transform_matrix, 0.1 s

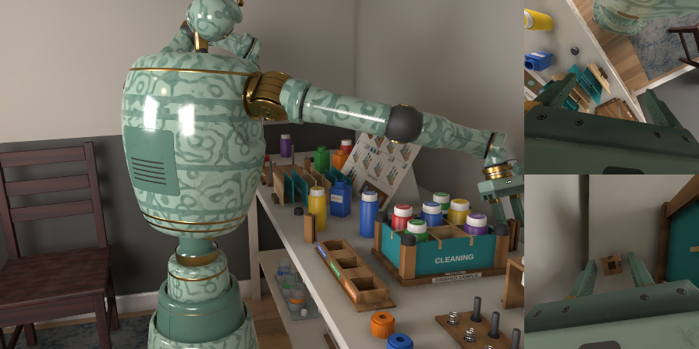R 347 -788 868, -23 -36 -91, -85 53 0, 50. L 283 -32 1118, 0 0 -100, 0 100 0, 110. Base. Camera -886 -891 1325, 79 56 -27, 57 -82 -4
right matrix: -0.478 -0.849 -0.227 0.347 -0.769 0.529 -0.358 -0.788 0.424 0.003 -0.906 0.868; gripper: 0.050
left matrix: -1.000 0.001 -0.001 0.283 0.001 1.000 0.002 -0.032 0.001 0.002 -1.000 1.118; gripper: 0.110
base: 0.000 0.000 0.000

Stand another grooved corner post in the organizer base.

right matrix: -0.479 -0.848 -0.228 0.345 -0.767 0.531 -0.360 -0.790 0.426 0.003 -0.905 0.861
left matrix: -1.000 0.001 0.000 0.283 0.001 1.000 0.001 -0.031 0.000 0.001 -1.000 1.118
